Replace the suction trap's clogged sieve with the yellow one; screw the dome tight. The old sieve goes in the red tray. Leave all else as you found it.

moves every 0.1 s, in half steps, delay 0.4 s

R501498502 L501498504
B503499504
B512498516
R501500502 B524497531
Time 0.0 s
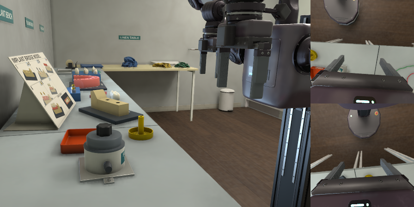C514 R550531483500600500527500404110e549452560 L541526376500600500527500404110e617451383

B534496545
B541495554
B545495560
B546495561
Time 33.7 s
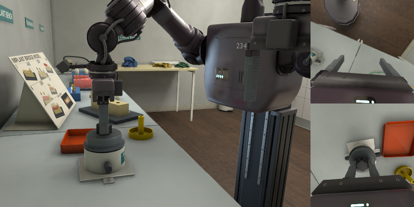C514 R470556400500600500469500595034e495468474 L549526343500600500558500419110e619451376

R504494505498392501500e500504496
R504494505498392501500e502502495
R502494506498390501500e500504496
R502494506498390501500e500504496
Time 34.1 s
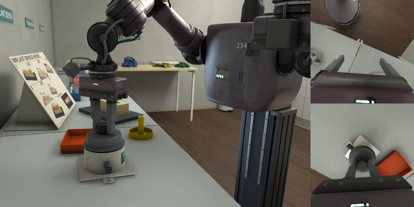C514 R470556400500600500408500540034e495468473 L549526343500600500558500419110e619451376

R502494506498392501500e500502496
R502494506498394501500
R502494506498402501500e511490496
R502494506498416501500
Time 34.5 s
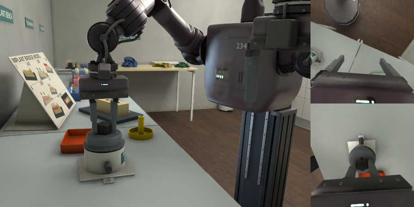C514 R471556400500600500409500459034e496468473 L549526343500600500558500419110e619451377

R501494504498450501500
hold
hold
hold
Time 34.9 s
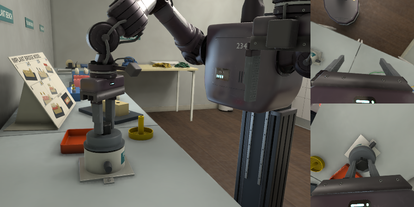C514 R471556400500600500463500407034e497466473 L549526343500600500558500419110e619451377

R501496504500502500510
R501498504500502500512
hold
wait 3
R500500504
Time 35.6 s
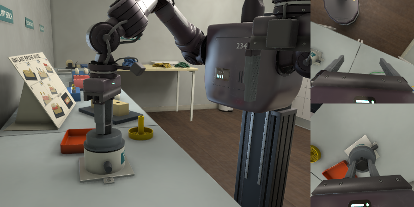C514 R471556400500600500477500403034e498465473 L549525343500600500558500419110e618451377

R500500504498506501500
R499500503498536501500
R501498504499570498500
R501498504499592498500
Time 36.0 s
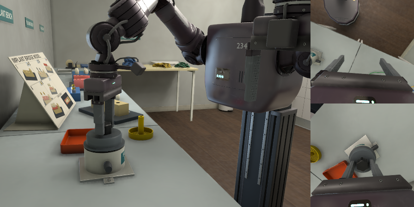C514 R471556401500600500477500403046e498465473 L549526343500600500558500419110e618451376

R499498503500604500500
R501500502500608500500
R503500503500608500500
R501498504500610500500
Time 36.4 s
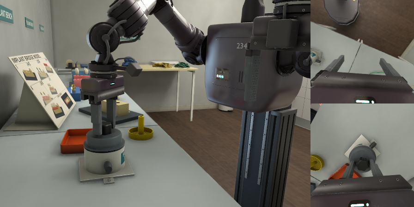C514 R471556401500600500451500413046e496467474 L549526343500600500558500419110e618451377

R500498504500610500500e493518492
R501500504500608500500e502506493
R501500504500608500500e506500493
R501498504500610500500e504502494
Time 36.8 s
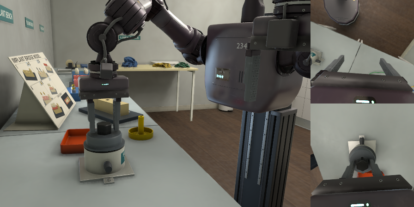C514 R471556400500600500403500475046e492472474 L549526343500600500558500419110e618451377

R501498504500610500500e502504493
R501498504500610500500e502506493
R501500504500608500500e502506495
R501500504500608500500e502504495
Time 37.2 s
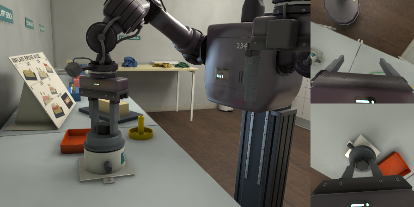C514 R471556401500600500416500555046e491474473 L549526343500600500558500419110e618451376

R501498504500610500500e504500494
R501498504500610500500e502502495
R501498504500610500500e502506493
R501498504500610500500e502506493
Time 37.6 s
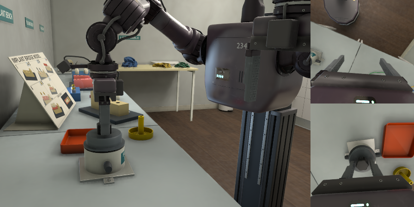C514 R471556401500600500485500599046e491474473 L549526343500600500558500419110e618451376

R501500504500610500500e504504494
R501500502500608500500e502506495
R501498504500608500500e502504495
R501498504500610500500e502502495
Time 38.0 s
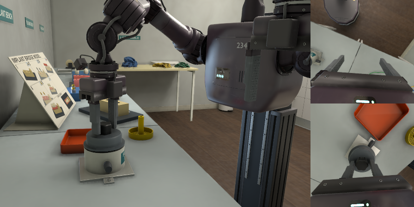C514 R471556401500600500563500578046e491474473 L549526343500600500558500419110e618451376

R500500504500608500500e504502494
R501500504500600500500e502504495
R501498504500584500500e502504495
R501498502500550500500
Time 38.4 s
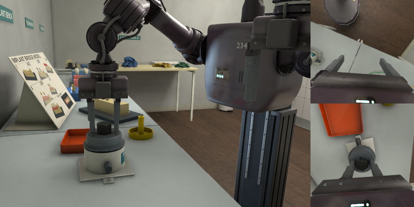C514 R471556401500600500600500506046e491474473 L549525343500600500558500419110e618451376

hold
hold
R500498504498500501460
R500498504498500501460
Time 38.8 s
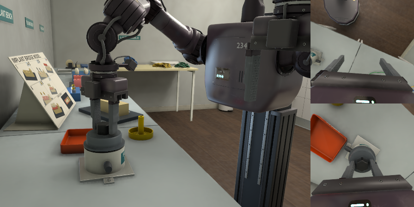C514 R471556401500600500577500437046e491474473 L549526343500600500558500419110e618451376

R501498504500500500460
hold
R501500504500500500460
R501500504500500500490
